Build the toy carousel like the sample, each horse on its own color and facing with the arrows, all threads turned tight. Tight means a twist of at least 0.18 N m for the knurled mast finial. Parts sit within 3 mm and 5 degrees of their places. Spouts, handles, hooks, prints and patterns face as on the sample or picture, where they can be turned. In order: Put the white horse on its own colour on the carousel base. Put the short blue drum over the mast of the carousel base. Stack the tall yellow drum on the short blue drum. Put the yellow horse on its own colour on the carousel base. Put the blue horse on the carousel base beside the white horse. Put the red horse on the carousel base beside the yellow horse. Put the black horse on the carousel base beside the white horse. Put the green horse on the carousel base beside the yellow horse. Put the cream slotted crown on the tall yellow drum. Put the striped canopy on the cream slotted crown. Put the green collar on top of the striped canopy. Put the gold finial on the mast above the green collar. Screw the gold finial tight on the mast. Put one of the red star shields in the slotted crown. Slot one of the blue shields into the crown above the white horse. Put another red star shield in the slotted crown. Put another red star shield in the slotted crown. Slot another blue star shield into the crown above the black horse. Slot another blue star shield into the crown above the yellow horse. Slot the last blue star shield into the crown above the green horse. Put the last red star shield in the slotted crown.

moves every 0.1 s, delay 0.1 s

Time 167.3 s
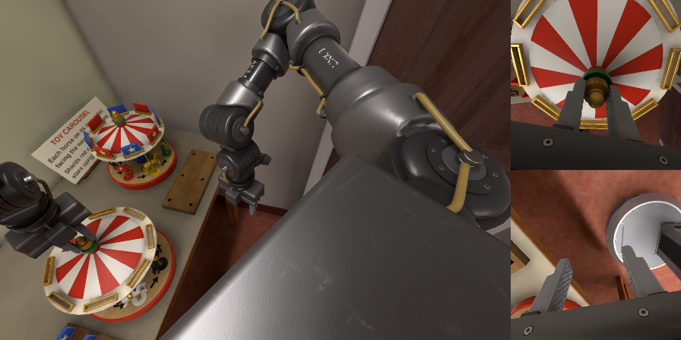C552 R491646332500600500585500447057e518545377 L404626298500600500557500582025e394509257

L500500500500500500509
L500500500500500500500
hold
L500499500500490500500e492506497
L501498500500467500500e475524490
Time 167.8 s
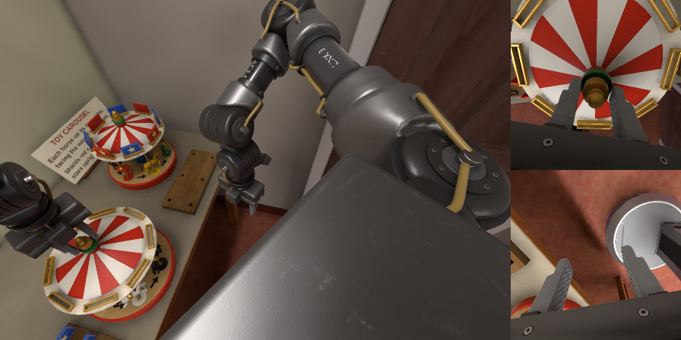C552 R491646332500600500585500447057e518545377 L404626298500600500557500582034e394509257

L500498499500446500500e468531486
L499499499500436500500
L499499499500435500500
L501500500500434500500
L502500500500434500500
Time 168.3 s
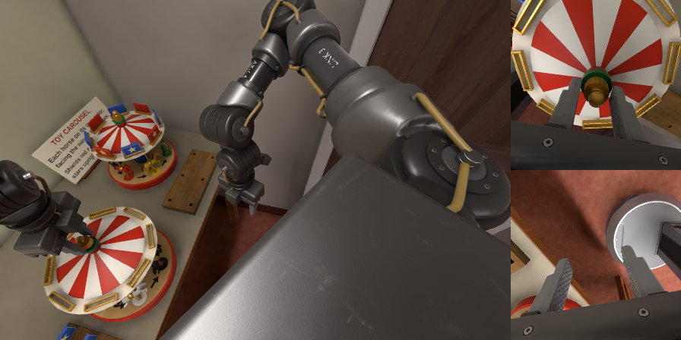C552 R491646332500600500585500447057e518545377 L405626298500600500480500598034e384519252

L501500500500434500500
L500500500500434500500
L499500500500434500500e495511498
L499500500500434500500
L500500500500433500500
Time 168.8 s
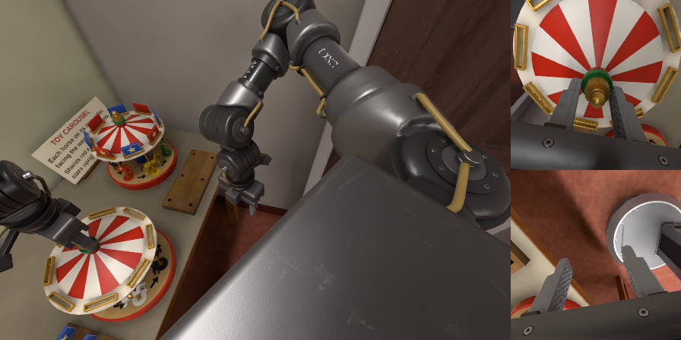C552 R491646332500600500585500447057e518545377 L405626298500600500407500536034e379526250

L501500500500433500500e496507498
L500500500500434500500
L500500500500434500500
L500500500500434500500e497509499
L500500499500434500500
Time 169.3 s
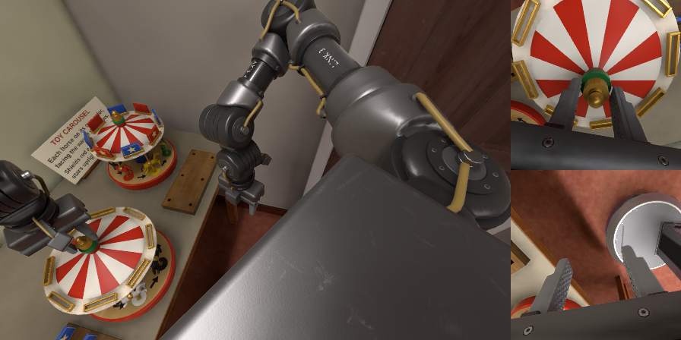C552 R491646332500600500585500447057e518545377 L404626298500600500427500432034e377531249

L500500499500434500500e500500500
L500500499500434500500
L500499500500434500500e502498502
L500500500500434500500e501498501
L500500501500434500500
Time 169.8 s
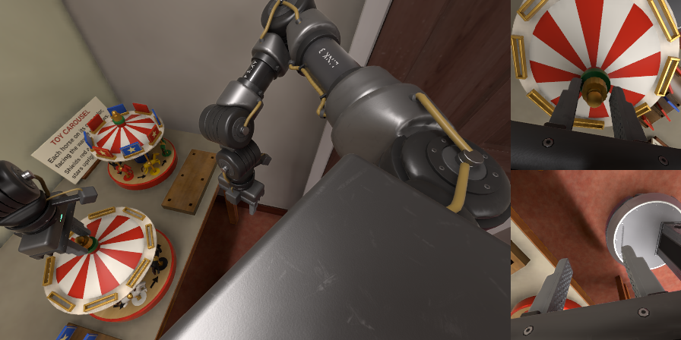C552 R491646332500600500585500447057e518545377 L404626298500600500538500408034e376533249

L500500500500434500500e500504501
L500500499500434500500e501500501
L500500499500434500497e502495501
L501500500500434499496
L501500500500443500500e498505499
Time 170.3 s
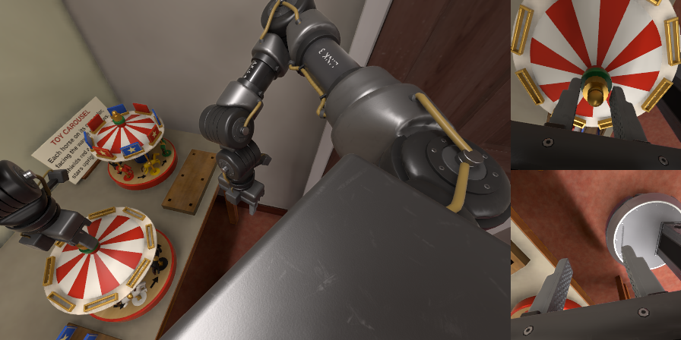C552 R491646332500600500585500447057e518545377 L404626298499600500600501494034e377532250

L500500500500465500497
hold
L501500500500498500497
hold
hold
L501500500500501500496
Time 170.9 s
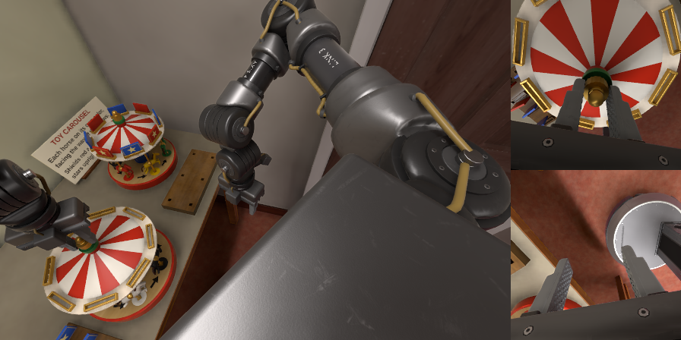C552 R491646332500600500585500447057e518545377 L404626298499600500589501545026e377533250

L501500500500501500509
hold
hold
L501500500500524500506
L501500500500549499500
L501500500500564499500e504487501
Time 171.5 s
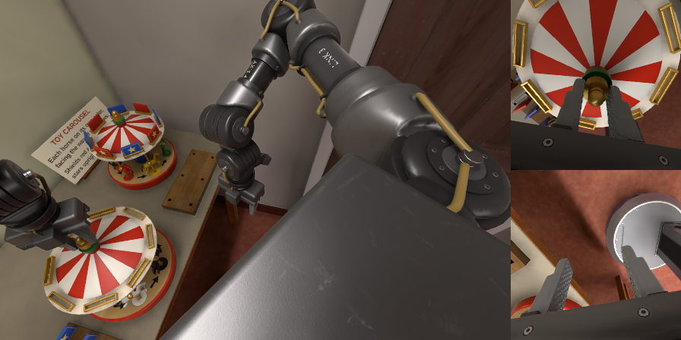C552 R491646332500600500585500447057e518545377 L404626298499600500593501536026e377533250

L501500500500566500500
L501500500500566500500
L501500500500566500506
L502500500500566500500e506488503
L502500500500567500500
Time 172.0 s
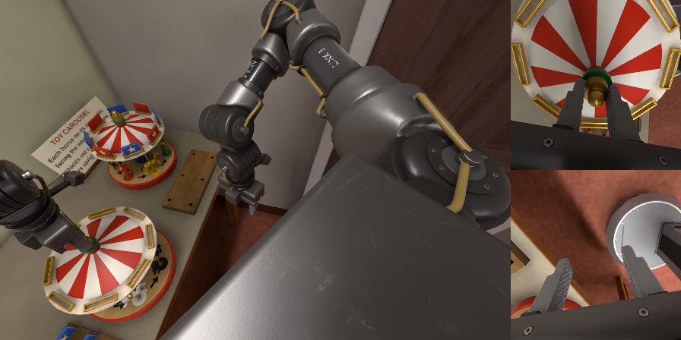C552 R491646332500600500585500447057e518545377 L404626298500600500575500434025e378528250

L502500500500566500500e508484503
L502500500500566500500
L502500499500566500500
L502500499500567500500
L502500499500566500500
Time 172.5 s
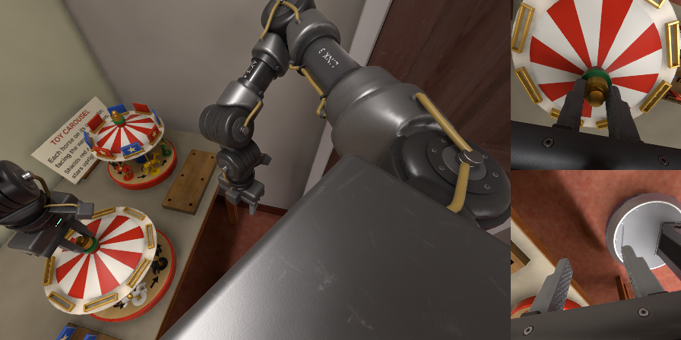C552 R491646332500600500585500447057e518545377 L404626298500600500475500403025e382521251

L502500499500566500500e503496502
L502500499500566500500
L502500499499566500500e500502501
L502500499499566500500
L501500499500566500500e499503500
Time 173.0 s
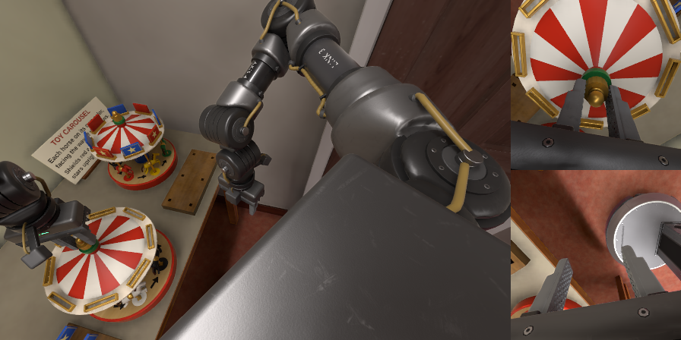C552 R491646332500600500585500447057e518545377 L404626298500600500402500480025e384519252

L501500499500566500500
L501500499500566500500e498503499
L501500499500566500500
L501500499500566500500e498502499
L501500499500566500500
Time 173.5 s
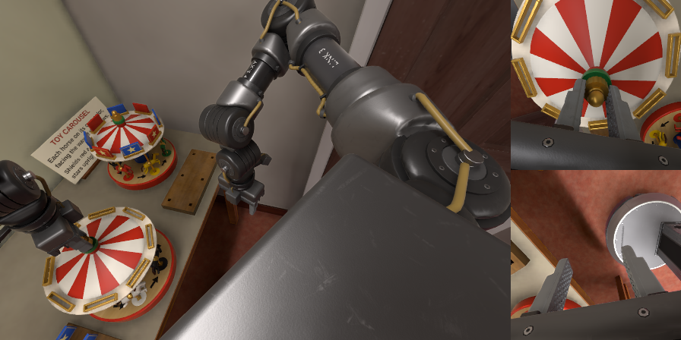C552 R491646332500600500585500447057e518545377 L404626298500600500438500578025e384519252

L501500499500565500500
L501500499500566500500
L501500499500562500500
L501500499500542500500
hold
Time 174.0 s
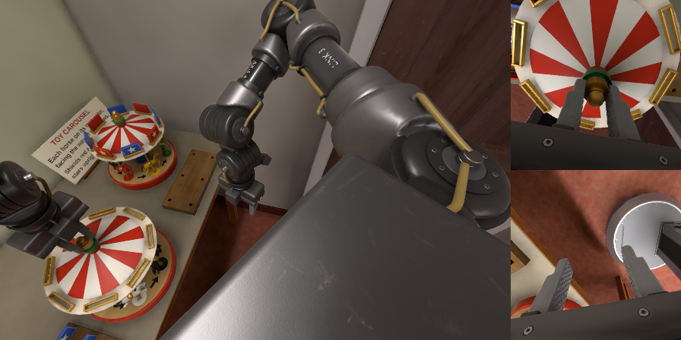C552 R491646332500600500585500447057e518545377 L404626298500600500541500591025e386516253

hold
hold
L501499499500500500510
L501499499500500500509
hold
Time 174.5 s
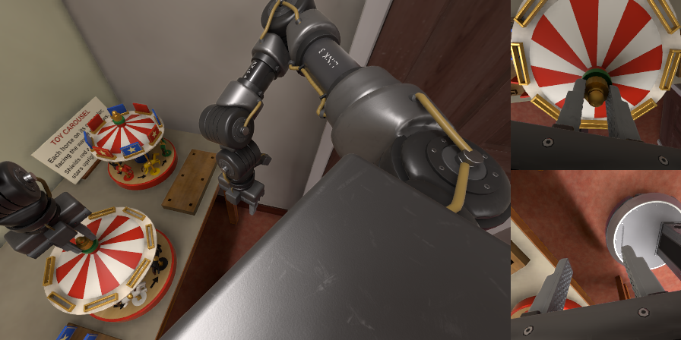C552 R491646332500600500585500447057e518545377 L405626298500600500556500583025e387515253

hold
L500500500500495500500
L499500501500475500500
L499500501500451500500
L499500500500437500500
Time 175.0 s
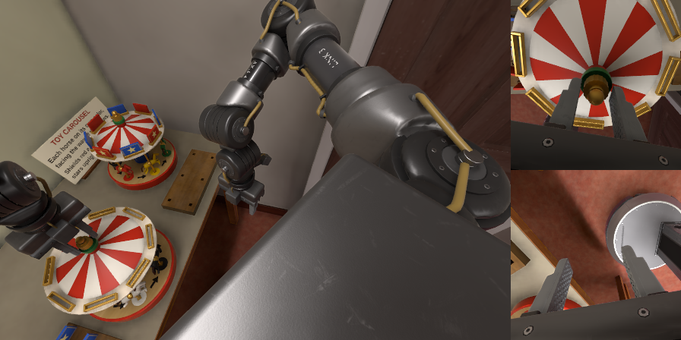C552 R491646332500600500585500447057e518545377 L404626298500600500538500592034e386516253

L499500500500433500500
L500500499500433500500
L500499500500433500500
L500500500500434500500
L500500500500434500500e494511497
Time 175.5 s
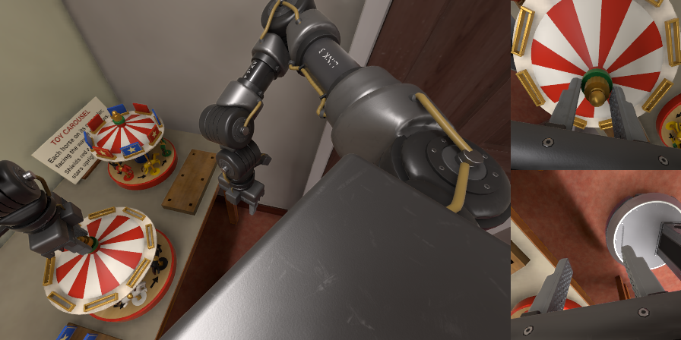C552 R491646332500600500585500447057e518545377 L404626298500600500434500575034e381523251

L500500500500434500500
L500500500500433500500
L500500500500433500500
L500500500500433500500e495511498
L500500500500434500500
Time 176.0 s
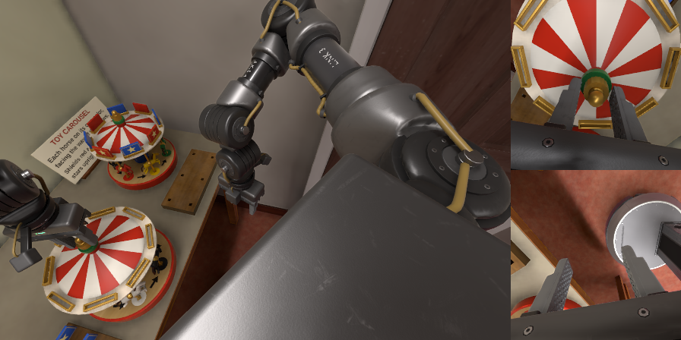C552 R491646332500600500585500447057e518545377 L404626298500600500404500474034e378529250

L501500500500433500500
L501500499500433500500e499504500
L500500499500434500500e501497500
L500500500500433500500
L500500500500433500500e501499501
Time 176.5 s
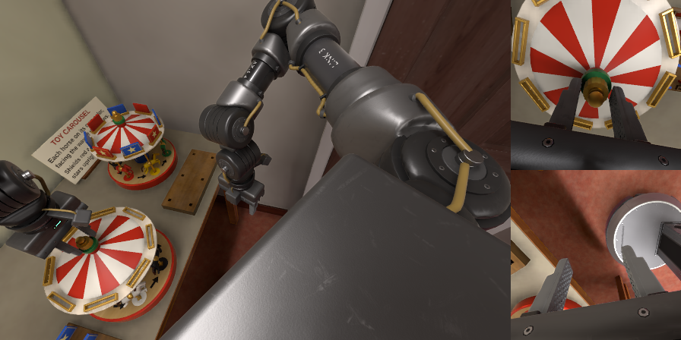C552 R491646332500600500585500447057e518545377 L404626298500600500471501404034e377532249

L499500500500433500500
L500499500500434500500e501498501
L500500499500434500500e501500501
L500499500500434500500e501499501
L500500499500433500500e501496500
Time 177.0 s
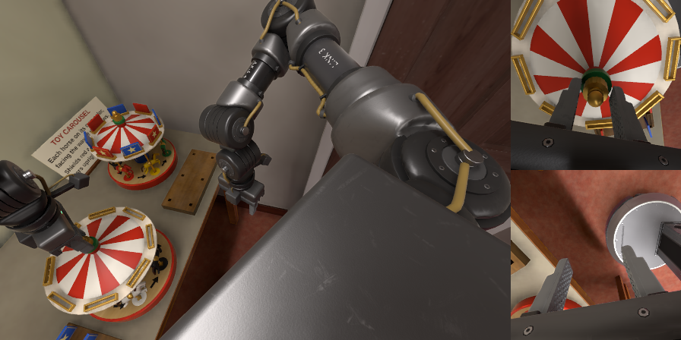C552 R491646332500600500585500447057e518545377 L404626298500600500580501440034e377532249

L500500500500432500497
L500500500500433500500e499505500
L500500500500437499500
L500500500500459500497
L500501499500482500500
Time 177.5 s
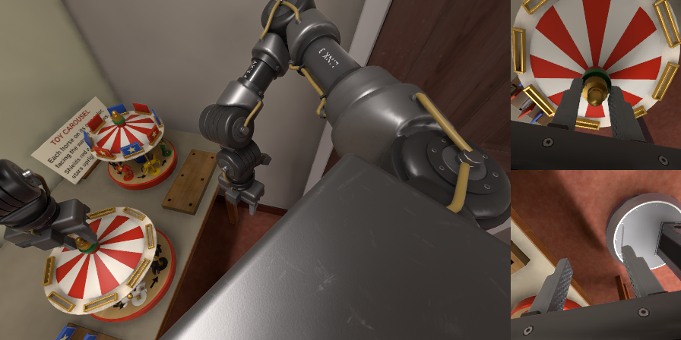C552 R491646332500600500585500447057e518545377 L404626298500600500590500544027e376534249

L501500500500496500497
hold
hold
L500500500500501500496
L500500500500501500509
hold
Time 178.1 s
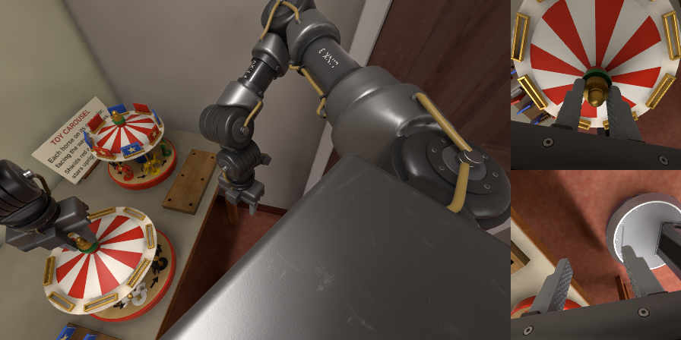C552 R491646332500600500585500447057e518545377 L404626298500600500586500551026e376535249

hold
L500500500500525500506
L500500500500549500500e503489501
L501500500500564500500
L501500500500566500500
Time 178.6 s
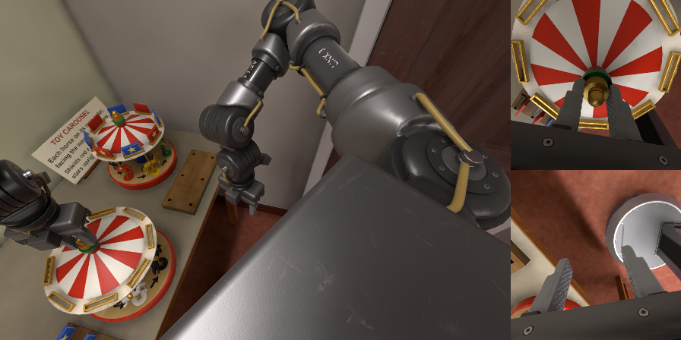C552 R491646332500600500585500447057e518545377 L404626298500600500599500512026e376533250

L501500500500567500500e505487502
L501500500500567500500
L501500500500567500500
L501500500500567500500e506486502
L501500500500567500500
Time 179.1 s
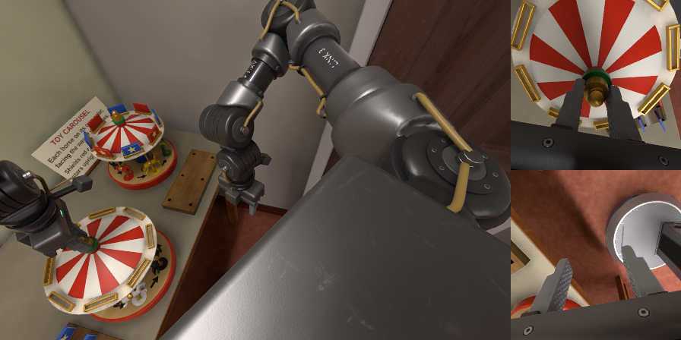C552 R491646332500600500585500447057e518545377 L404626298500600500554500416026e379527250

L501500500500567500500
L501500500500567500500
L501500500500567500500e508486503
L501500500500566500500
L501500500500567500500e503494501
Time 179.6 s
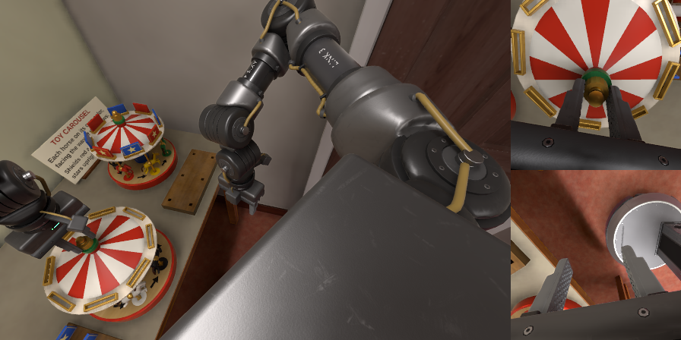C552 R491646332500600500585500447057e518545377 L404626298500600500448500415026e382521252

L501500499500567500500
L501500499500567500500e500500500
L501500499500566500500e500500500
L501500499500566500500
L501500499500566500500e500500500
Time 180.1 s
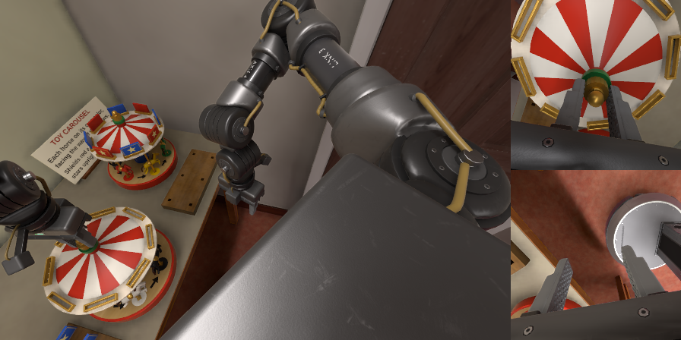C552 R491646332500600500585500447057e518545377 L404626298500600500400500499026e383519252

L501500499500567500500e499500499
L501500499500567500500e497504499
L501500499500567500500
L501500499500567500500e499502500
L501500500500566500500
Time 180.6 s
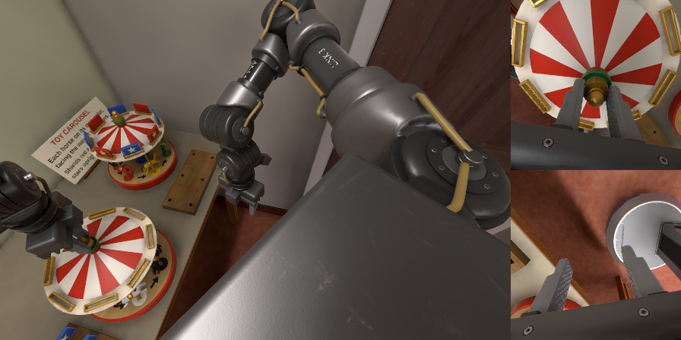C552 R491646332500600500585500447057e518545377 L404626298500600500465500594026e384519252

L500500500500566500500
L500500500500562500500
L500500500500542500500
L500499500500519500500
hold
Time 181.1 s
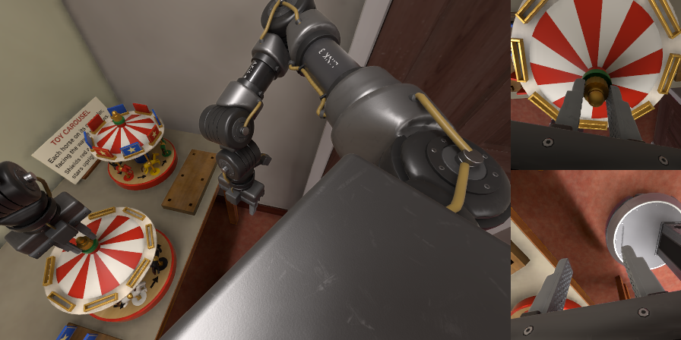C552 R491646332500600500585500447057e518545377 L404626298500600500554500584026e385517253

hold
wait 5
L501498500500500500510
L501498500500500500507
hold
hold
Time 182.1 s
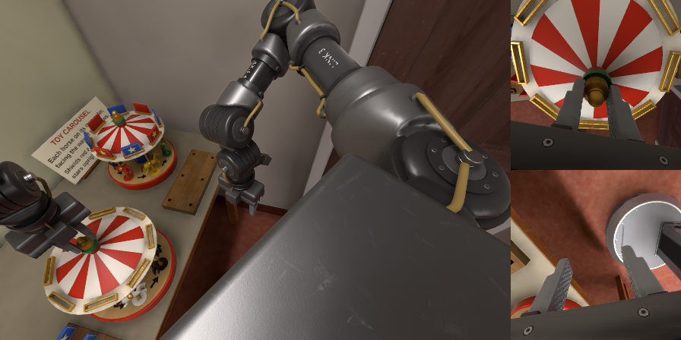C552 R491646332500600500585500447057e518545377 L404626298500600500554500584026e386517253

L500500499
hold
L499501499500487500500
L500500500500463500500
L501500500500443500500
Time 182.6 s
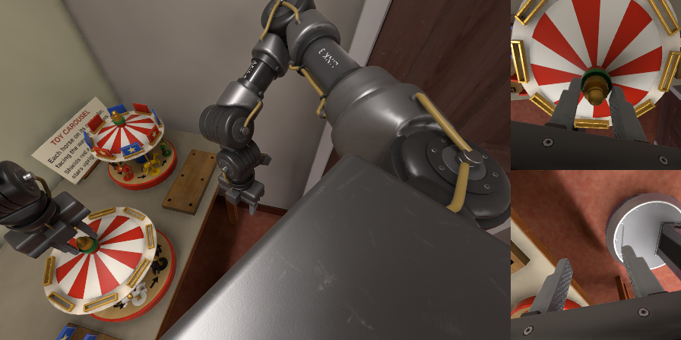C552 R491646332500600500585500447057e518545377 L404626298500600500550500586033e385517253

L500500500500434500500
L500501499500434500500
L500500499500433500500
L500500499500433500500e494510497
L500500500500433500500
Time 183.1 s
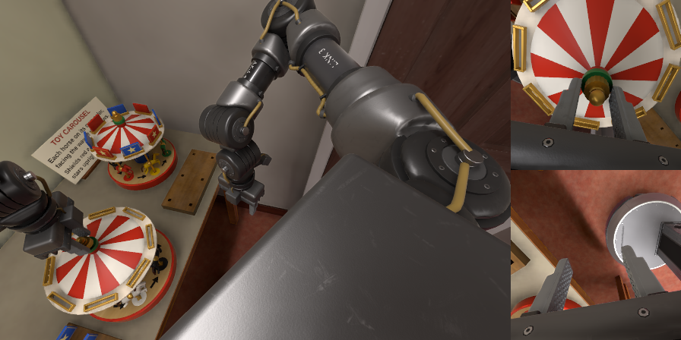C552 R491646332500600500585500447057e518545377 L405626298500600500452500588033e381523251

L500500500500434500500
L500500500500434500500
L500500500500433500500
L500500500500433500500
L500500500500433500500e496509498
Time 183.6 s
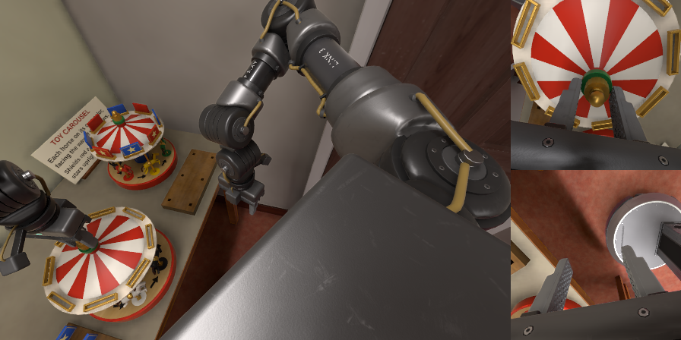C552 R491646332500600500585500447057e518545377 L404626298500600500400500495033e378529250

L500500500500434500500
L500500500500433500500e499504500
L501500500500434500500e500500500
L500499500500434500500
L500500500500434500500e501499501
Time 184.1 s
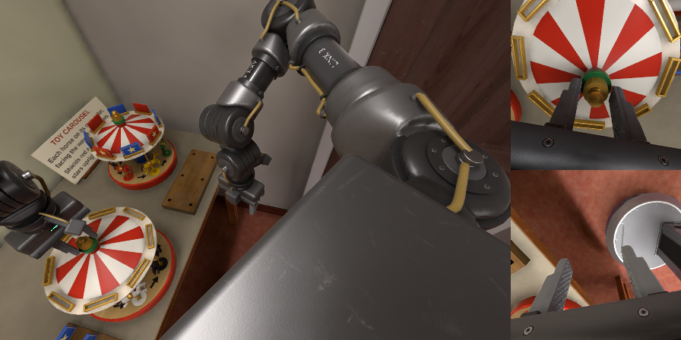C552 R491646332500600500585500447057e518545377 L404626298500600500462500408033e377532249

L500500500500433500500
L500500500500433500500e501498501
L500500499500433500500e501499501
L500500499500434500500
L500500499500433500500e501497500
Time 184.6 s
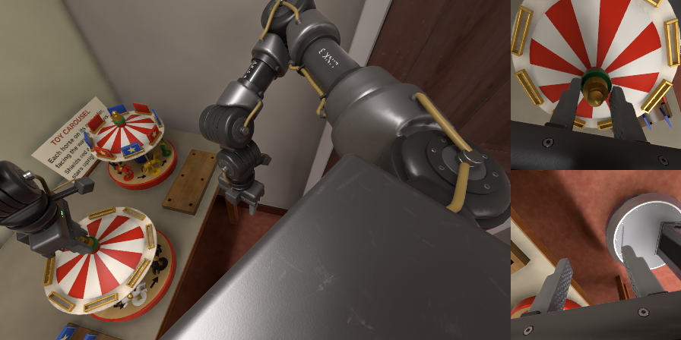C552 R491646332500600500585500447057e518545377 L404626298500600500566500425033e377533249

L500500500500433500500e501496500
L500499500500433500497
L501499500500433500496
L500500500500446500500
L499501500500471500500
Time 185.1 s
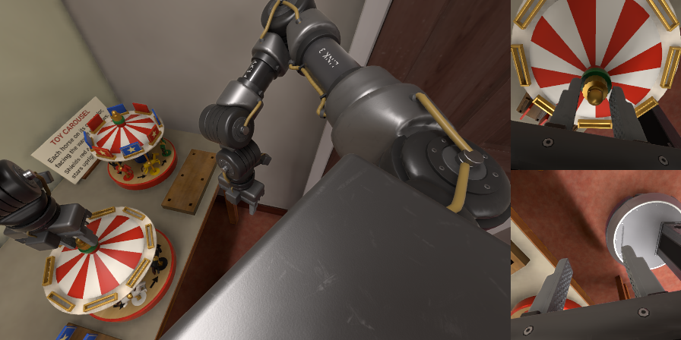C552 R491646332500600500585500447057e518545377 L404626298499600500596501527030e376534249

L500501500500491500497
hold
L501500500500500500497
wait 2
L501500500500525499496e501493500
L501500500500550499500
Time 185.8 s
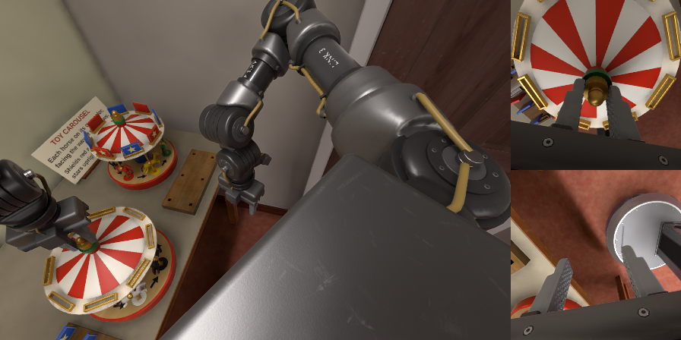C552 R491646332500600500585500447057e518545377 L404626298499600500586501551026e376536249

L501500500500565500500
L501500500500566500500e504487501
L501500500500566500500
L501500500500567500500
L501500500500568500500e505487502
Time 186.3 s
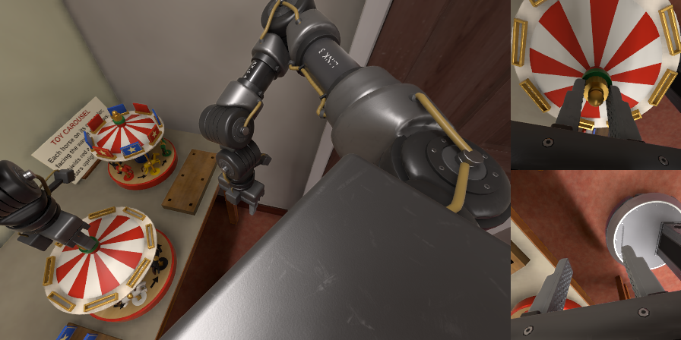C552 R491646332500600500585500447057e518545377 L404626298500600500591500458026e378530250

L501500500500567500500
L501500500500567500500
L501500500500566500500e507487503
L501500500500567500500
L501500500500566500500
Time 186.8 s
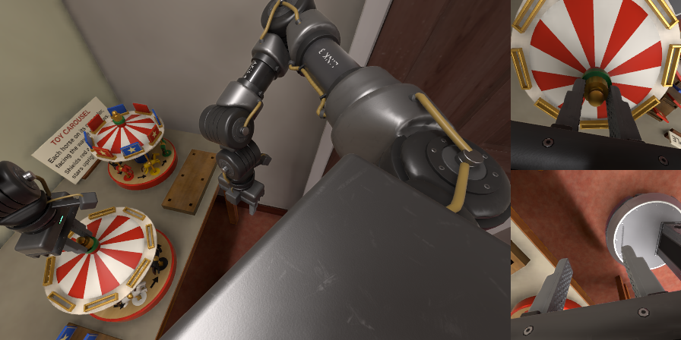C552 R491646332500600500585500447057e518545377 L404626298500600500501500400026e380525251

L501500500500567500500
L501500499500567500500
L501500499500567500500e504494501
L501500499500567500500
L501500499500567500500e500500500
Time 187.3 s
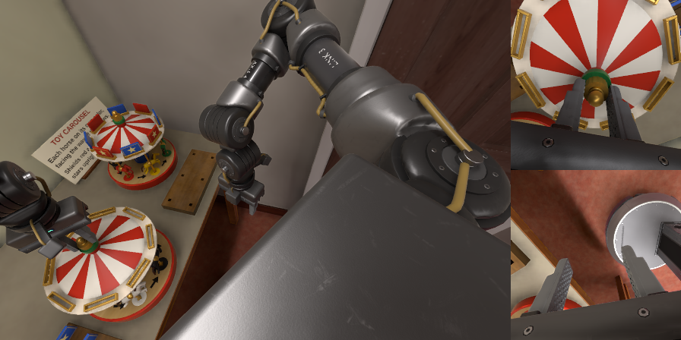C552 R491646332500600500585500447057e518545377 L404626298500600500411500455026e383520252

L501500499500567500500
L501500500500568500500e498504500
L501499500500565500500
L501500500500551500500
L501499500500534500506
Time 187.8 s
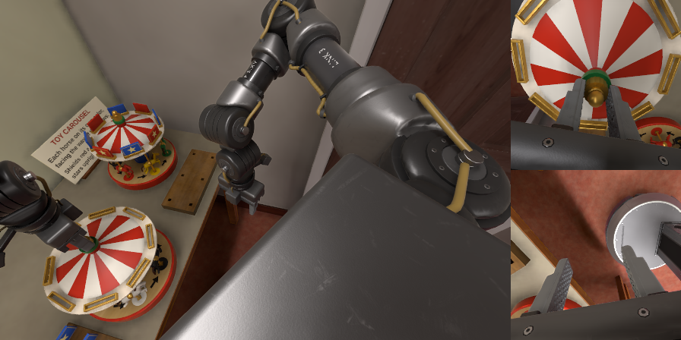C552 R491646332500600500585500447057e518545377 L404626298500600500420500560025e384519252

L500499499500494500506
hold
L500500499500487500500
hold
hold
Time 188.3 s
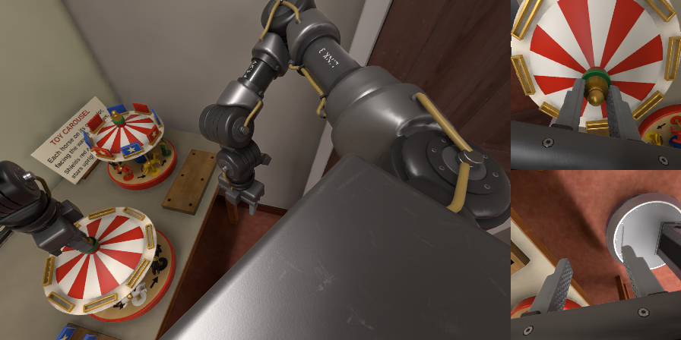C552 R491646332500600500585500447057e518545377 L404626298500600500427500568026e383519252

L500500499500506500490
L500500499500512500500
L500500499500516500500
L500500499500516500500e497504499
L500500499500513500500
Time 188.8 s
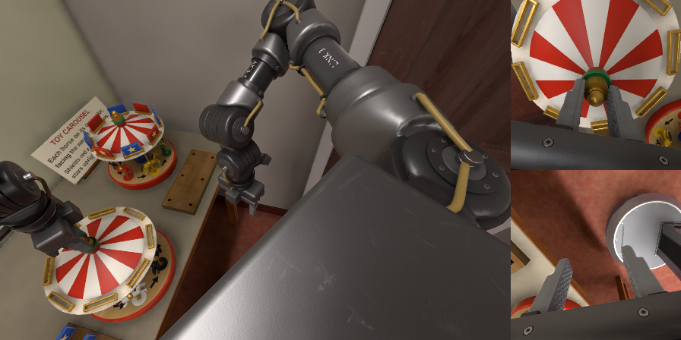C552 R491646332500600500585500447057e518545377 L404626298500600500435500576025e384519253

L500500500500498500500e502498501
Le504496502
hold
hold
hold
